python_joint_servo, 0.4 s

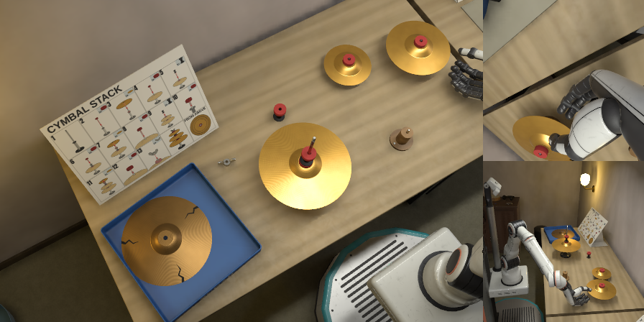R joints 60 18 100 28 71 59, 547 -415 91, 94 29 -20, -19 -9 -98, 42, tips 22 35 177, 30 98 178, 6 99 178, -18 99 173, -39 102 155. Torso joints 341. Camera 253 585 1335, 29 -20 -94, -55 -83 0
arm.servo_j([1.044, 0.314, 1.744, 0.487, 1.232, 1.021])
arm.gripper.move(0.042)
arm.move_thumb(0.022, 0.035, 0.177)
arm.move_index(0.030, 0.098, 0.178)
arm.move_middle(0.006, 0.099, 0.178)
arm.move_ring(-0.018, 0.099, 0.173)
arm.move_little(-0.039, 0.102, 0.155)
torso.move(0.341)

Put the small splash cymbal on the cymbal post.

arm.servo_j([0.965, 0.339, 1.725, 0.538, 1.144, 1.075])
arm.move_thumb(0.022, 0.034, 0.177)
arm.move_little(-0.039, 0.101, 0.155)
